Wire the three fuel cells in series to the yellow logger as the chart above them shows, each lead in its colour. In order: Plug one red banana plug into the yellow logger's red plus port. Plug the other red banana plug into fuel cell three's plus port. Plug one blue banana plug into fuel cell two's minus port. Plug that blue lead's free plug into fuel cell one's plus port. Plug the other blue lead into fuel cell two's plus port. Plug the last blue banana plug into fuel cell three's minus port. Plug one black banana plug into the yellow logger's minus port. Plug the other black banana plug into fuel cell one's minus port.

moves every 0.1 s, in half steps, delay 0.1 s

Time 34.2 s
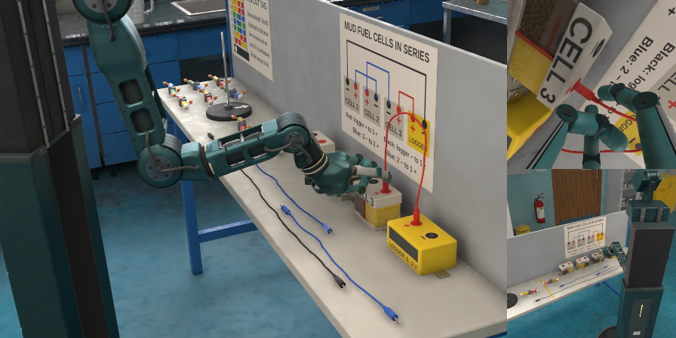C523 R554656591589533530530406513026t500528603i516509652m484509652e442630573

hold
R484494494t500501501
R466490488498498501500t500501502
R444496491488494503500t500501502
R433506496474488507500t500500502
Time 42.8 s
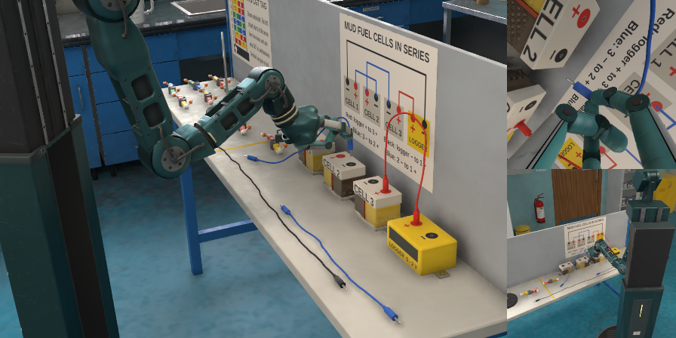C523 R540645627587539531533408521013t500528603i507504649m493504649e442629582

R502518506509504499500
hold
hold
hold
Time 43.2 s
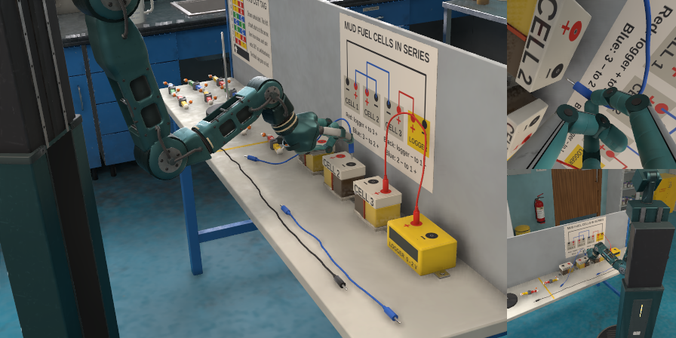C523 R541648629589535530533406511013t500528603i507504649m493504649e441629581

R498506501501500502500
R497510502502500503500
R497512502
R498512501
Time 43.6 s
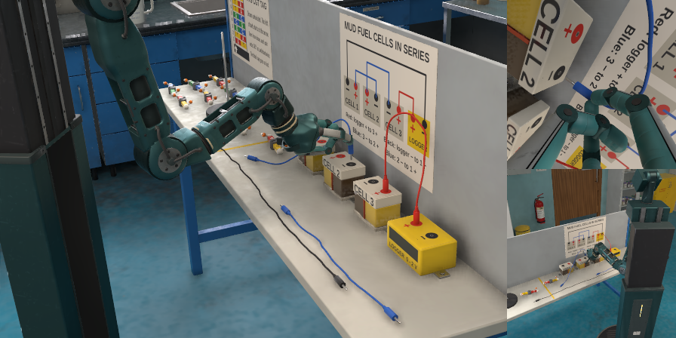C523 R540649630588536530534407511013t500528603i507504649m493504649e441630581

R500514500
R500512500
R500510500
R500510500
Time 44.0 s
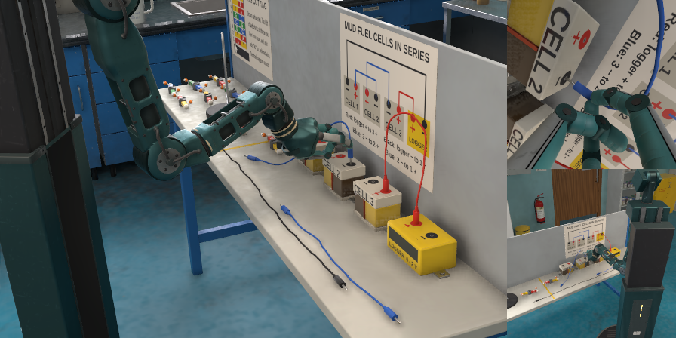C523 R540652630588536531534407511013t500528603i507504649m493504649e440630581

hold
R499504498
hold
hold
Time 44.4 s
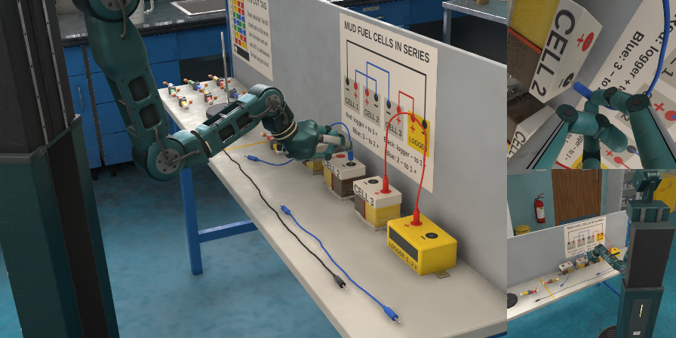C523 R540653630588536531534407511013t500528603i507504649m493504649e440630580

R500510500
R500518500
R500524500
R500522500
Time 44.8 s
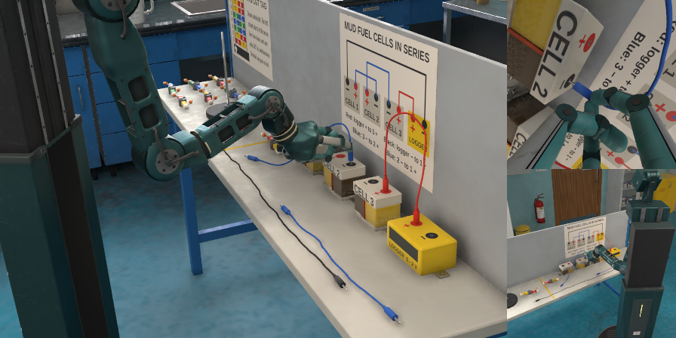C523 R540654630588535531534406511013t500528603i507504649m493504649e440630580

R499524498
R497526499
R497528499
R500526500
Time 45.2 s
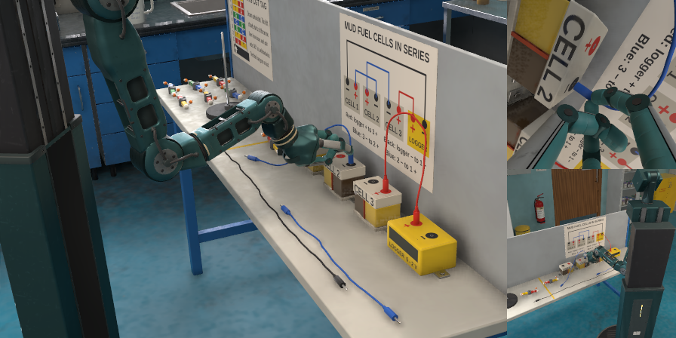C523 R540656630589534531532406510014t500528603i507504649m493504649e439630580

hold
R497522499
hold
hold
R497510499
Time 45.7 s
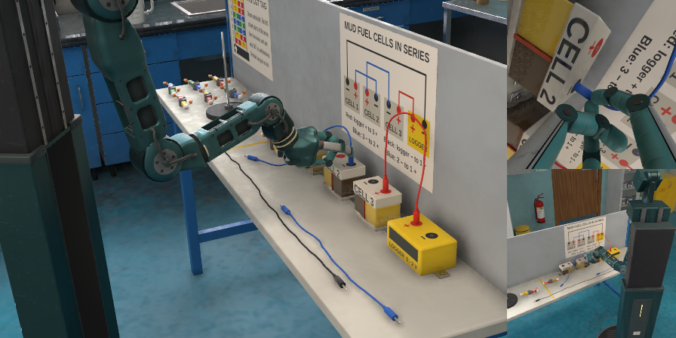C523 R540656630589533531532406510014t500528603i507504649m492504649e439630580

R497502499
R497500499
hold
hold
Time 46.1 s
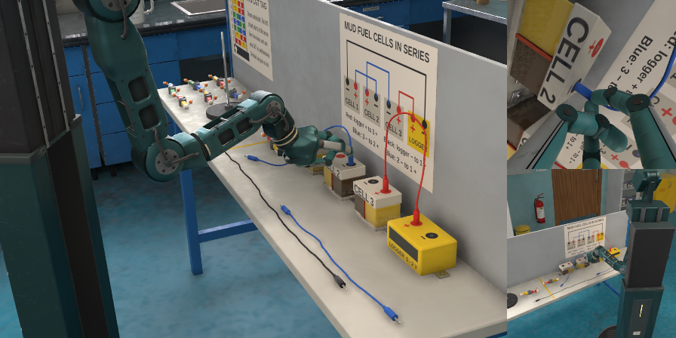C523 R540656630588535531534407511013t500528603i507504649m493504649e439630580

Rt500500499i504502499m497502499
Ri506504499m494504499
hold
Rt500500501i508505501m492504501
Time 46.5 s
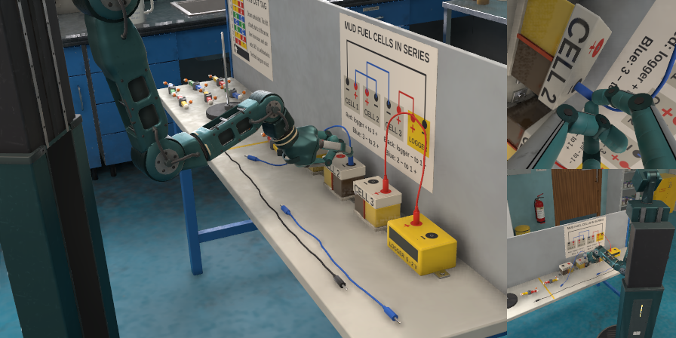C523 R540657630588536531534407511017t500528603i509505648m491505648e439630580

Ri505503503m495503503
Rt500501501i502501503m498501503
Rt500501502m500500503
Ri499499502
Rt500500502
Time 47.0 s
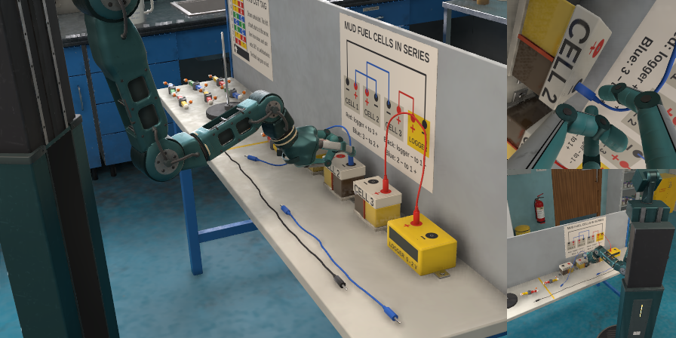C523 R540656630588536531534407511027t500529605i516509651m484509652e439630580

hold
Rt500500501
hold
R497498499
R485494495
R469488492501502502500
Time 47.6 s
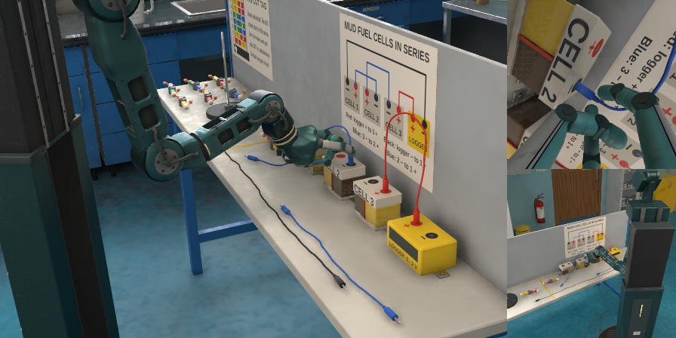C523 R539656630588536531534407511027t500529606i516509653m484509652e439630580

R451490501507506515500
R440494517511512528500
R443506541515520542500
R452516559519526552500
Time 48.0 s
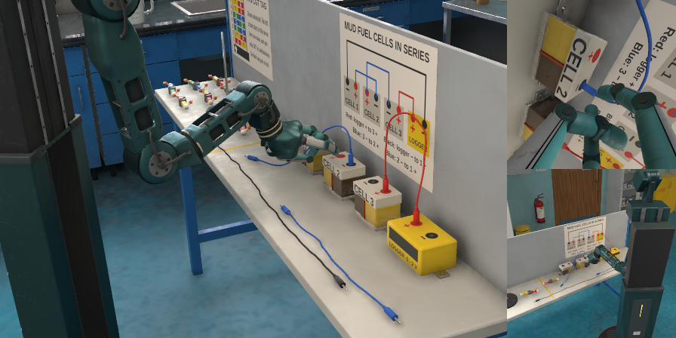C523 R528655631584546527547412503027t500530606i516509653m484509652e436630579

R458520568520528556500
R458518568521526558500
R458514568521526558500
R458512565521528558500
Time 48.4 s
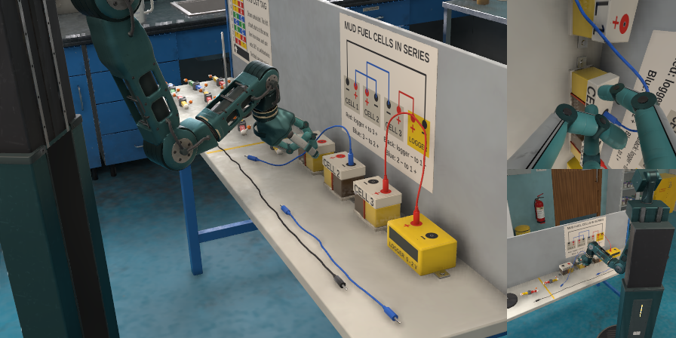C523 R519659645565573521576439479027t500529606i516509653m484509652e445628587

R461512565519528559500
R463512564519528559500
R464510566519528559500
R466508565519526559500
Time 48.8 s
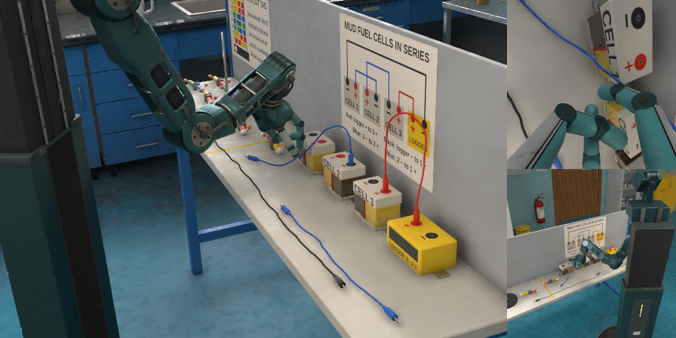C523 R509663658534591522587478456027t500530606i516509653m484509652e455623596

R465504563517526560500
R464502562516528559500
R464500562516528559500
R463500557517526556500
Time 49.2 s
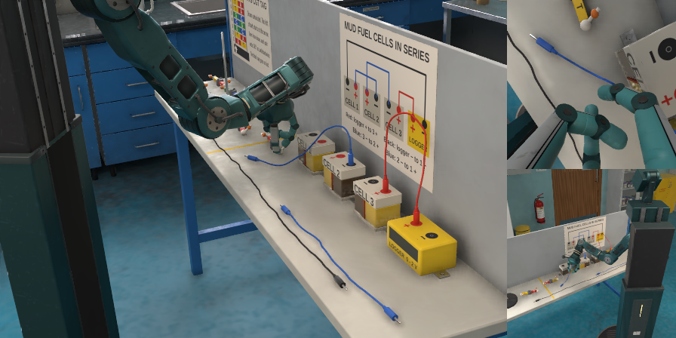C523 R500664672499596529577519439027t500529606i516509653m484509652e463617602

R467502552515524550500
R472508544512522540500
R476516537508516528500
R481522526505510516500
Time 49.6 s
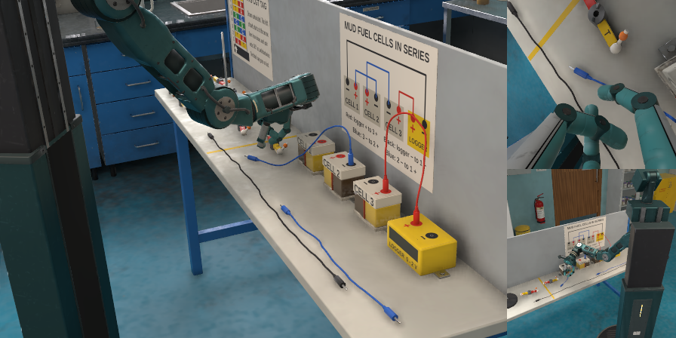C523 R493665683473588540554548431027t500529606i516509653m484509652e467613606

R490516514
R496506505501502502500
hold
hold
R489516512
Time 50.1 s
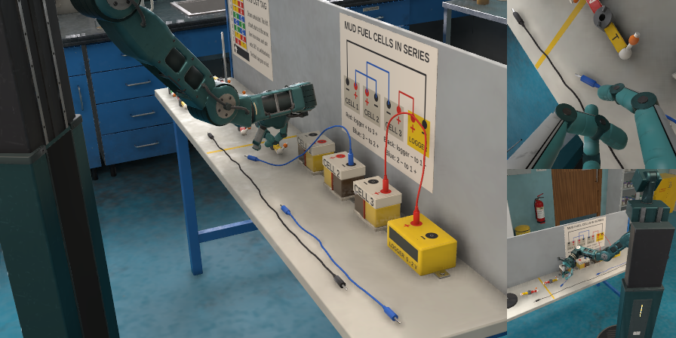C523 R491667686470586542550551430027t500530606i516509653m484509652e468612607

R479532523
R481542522
R490542514
R496534505
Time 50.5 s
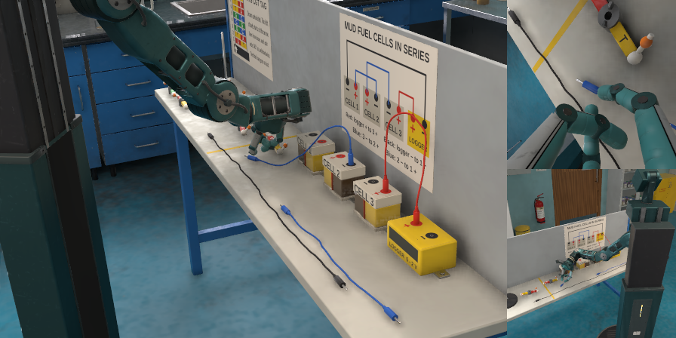C523 R488673689470586542550551430027t500529606i516509653m484509652e468611610

R500522500
R502514499
R500510500
hold
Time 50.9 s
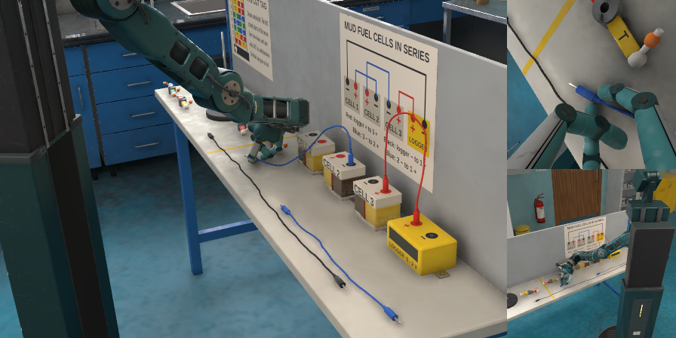C523 R487678690470586542550551430027t500530606i516509652m484509652e470607613

R499504498498500501500m500500501
Ri501501501
Ri502501501m499501502
Ri493496500m507496500
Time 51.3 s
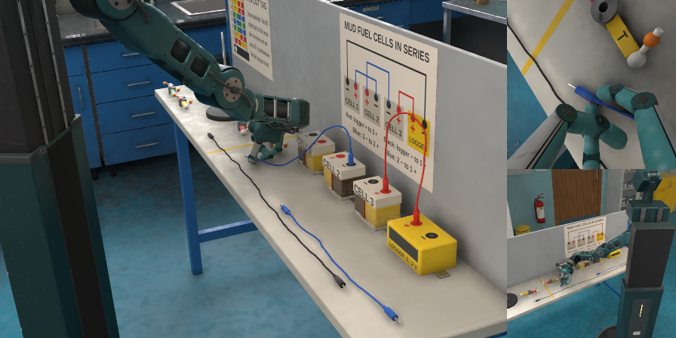C523 R487678690470586542550552430025t500529606i515508652m486508652e471606614

R499504498500500500500i486492492m514492492
Ri488493492m512493492
Ri492496494
Rm507497496
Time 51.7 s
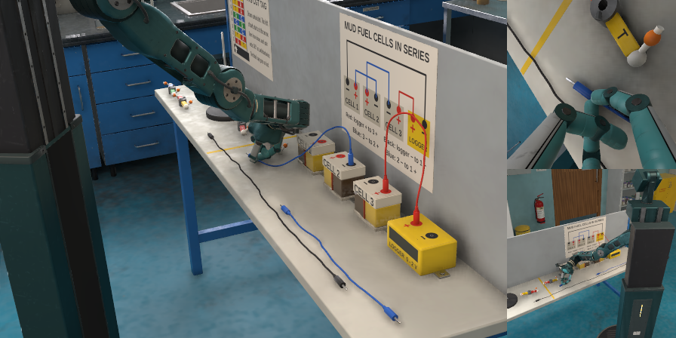C523 R487679690470586542550552430014t500529606i507504649m493504649e471606614

Ri494497497
Ri494497497
Ri494497497
Ri494497497
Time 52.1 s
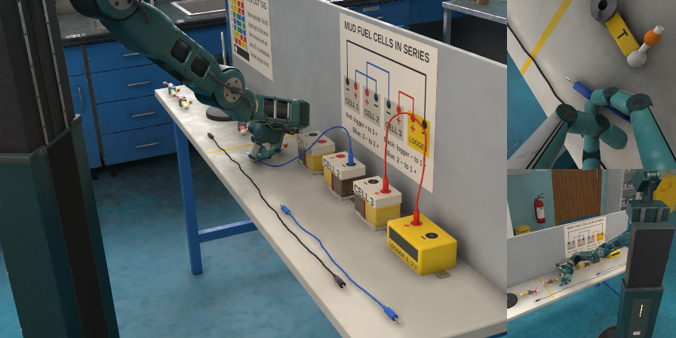C523 R487679690470586542550552430014t500529606i508504649m493504649e471606614

Rt500499497i494497497
hold
hold
hold
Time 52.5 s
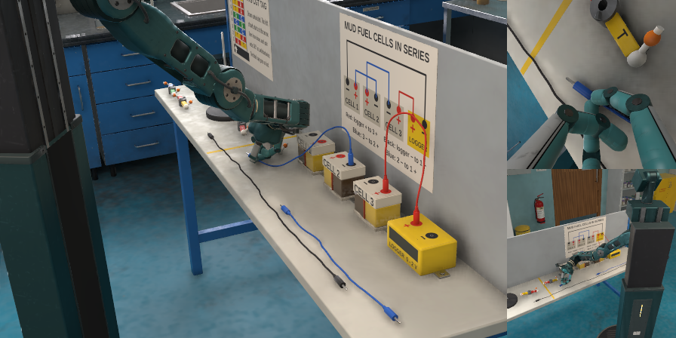C523 R487679690470586542550551430013t500529604i507504649m493504649e471606614

Ri491495495m511494493
Ri487493491m513493491
Rt500501501
Rt500501502
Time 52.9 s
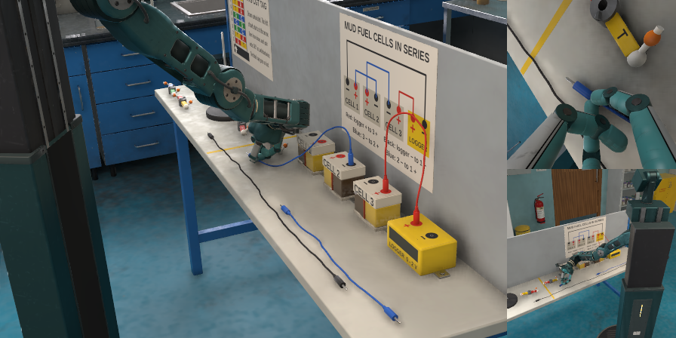C523 R487679690470586542550551430013t500528603i507504649m493504649e471606614

Rt500501502
hold
Rt500499498
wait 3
R501484502
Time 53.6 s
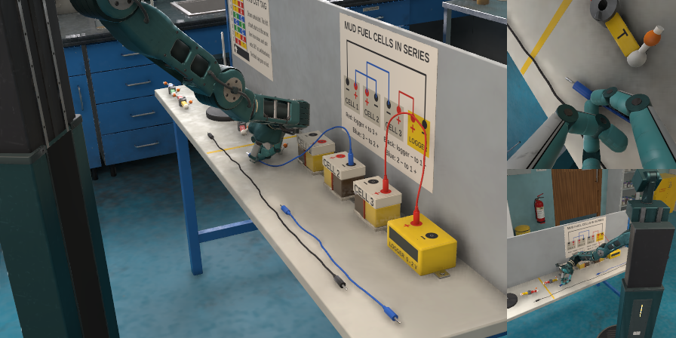C523 R487679690470586542550551430013t500529603i507504649m493504649e471606614

R501464502501498497500
R507444496497490485500
R514432489493482471500
R525430484489478457500
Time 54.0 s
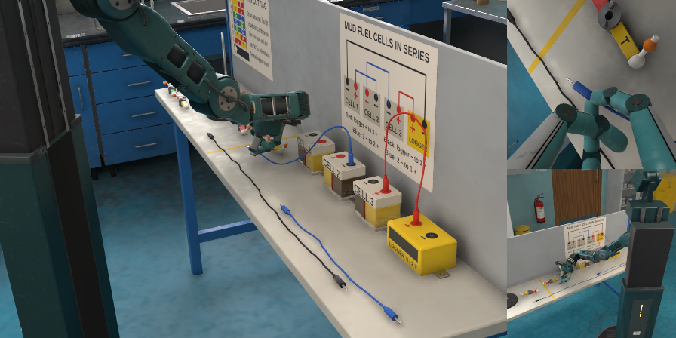C523 R488672689473587540554549431013t500528603i507504649m493504649e467611611

R536432482487478451500
R547426489487478447500
R554420496486480445500
R559410503488480444500
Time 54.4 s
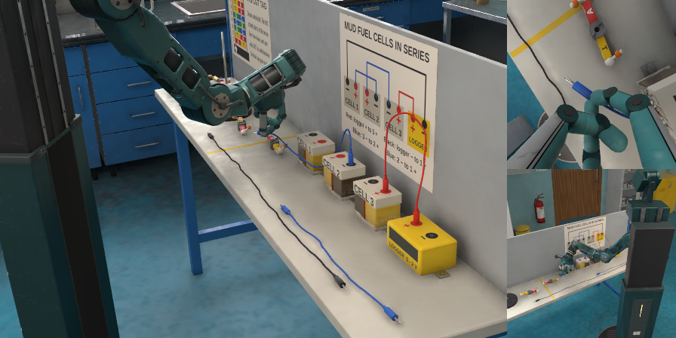C523 R496658686499595530577520439013t500528603i507504649m493504649e464613610

R561404506489480445500
R559404507489480445500
R556406506488480444500
R553418501486480445500
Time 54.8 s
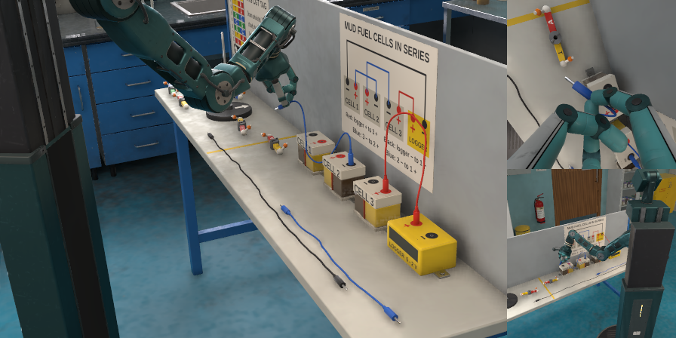C523 R510638686534591525585482451013t500528603i507504649m493504649e465608617

R547430496485478448500
R542452485483478447500
R537476476481478448500
R531510466477478450500
